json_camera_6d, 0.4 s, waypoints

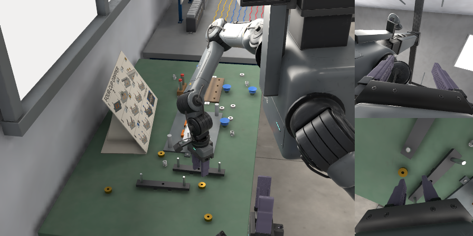R 86 190 1722, 4 82 56, -56 -45 69, 40. L 182 153 964, 4 -96 -28, -15 27 -95, 94. Base. Camera 1191, -4 -83 -56
{"right": {"position": [0.086, 0.190, 1.722], "rotation": [-0.825, 0.345, -0.447, -0.563, -0.447, 0.695], "gripper": 0.040}, "left": {"position": [0.182, 0.153, 0.964], "rotation": [-0.988, -0.080, 0.129, -0.146, 0.271, -0.951], "gripper": 0.094}, "base": [0.000, 0.000, 0.000]}

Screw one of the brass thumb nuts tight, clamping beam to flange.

{"right": {"position": [0.089, 0.229, 1.708], "rotation": [-0.665, 0.441, -0.602, -0.746, -0.351, 0.566], "gripper": 0.040}, "left": {"position": [0.182, 0.153, 0.964], "rotation": [-0.988, -0.079, 0.129, -0.146, 0.270, -0.952], "gripper": 0.094}, "base": [0.000, 0.000, 0.000]}
